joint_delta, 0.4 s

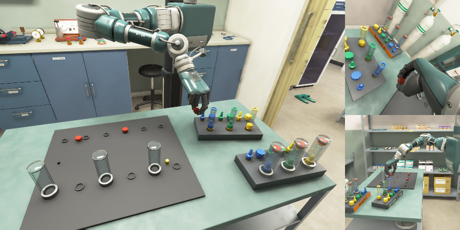R joints 104 72 -112 124 56 -54 57, 505 -218 150, 5 1 -100, 99 16 5, 14, tips 15 31 124, 24 57 125, 6 61 125, -10 42 56, -22 42 51. Torso joints 734. Base. Camera 952 -562 501, -72 39 -57, 45 89 4

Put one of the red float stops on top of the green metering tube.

R516321550465518404638487t502516495i498492497m500491496r500500500l500500500 T497 B500500500
